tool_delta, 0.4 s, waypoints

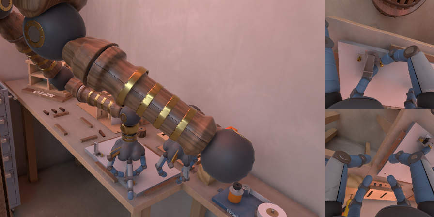R 119 713 995, -6 97 24, -40 -24 88, 65, tips 0 -43 179, 43 0 179, 0 42 179, -43 0 179. L -71 794 1046, 0 100 0, -98 0 -21, 18, tips 0 19 163, 142 0 161, 0 -19 162, -142 0 161. Base. Camera 822, 4 41 91, 99 -10 0

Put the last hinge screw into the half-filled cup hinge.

R500500500500500500501t500500500i500500500m500500500r500500500 L500501498t500500500i505500496m500499501r495500496 B500500500
